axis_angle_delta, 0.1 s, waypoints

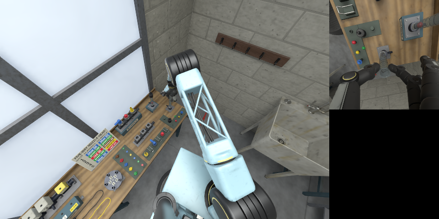R 654 500 197, 1 4 -100, 42 90 4, 20, tips 0 -23 174, 30 103 173, 0 21 177, -30 103 173. Base. Head 27 59. Camera 2 234 1172, 46 23 -86, 45 -89 0

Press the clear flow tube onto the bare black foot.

position: 1.2 0.1 -0.4; rotation: 0.63 -0.64 0.44 0.5; gripper: 0.6; thumb: 0.0 3.3 -1.8; index: 0.0 0.0 0.0; middle: 0.0 -5.2 -3.3; ring: 0.0 0.0 0.0
base: -0.1 0.0 0.0
head: -0.1 0.0
